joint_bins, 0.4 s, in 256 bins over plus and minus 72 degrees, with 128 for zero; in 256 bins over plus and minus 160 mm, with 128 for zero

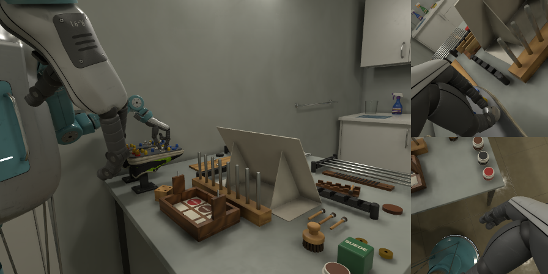R joints 84 18 -69 84 -84 95 -114, 412 -6 378, -72 23 -65, 69 19 -70, 96, tips 15 -12 123, 21 106 124, 4 106 125. L joints -36 21 79 103 53 -73 -14, 75 678 190, -1 0 -100, -71 -71 1, 4, tips 16 -33 124, 16 -59 126, 7 -44 67. Torso joints 433. Base. Camera 660 -195 416, -39 90 -18, 92 38 -4

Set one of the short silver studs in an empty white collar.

128 128 128 128 128 128 128 255 128 128 128 128 128 128 128 128 128 120 154 126 84 178 104 36 0 128 128 128 128 128 128 128 128 128 128 128 128 128
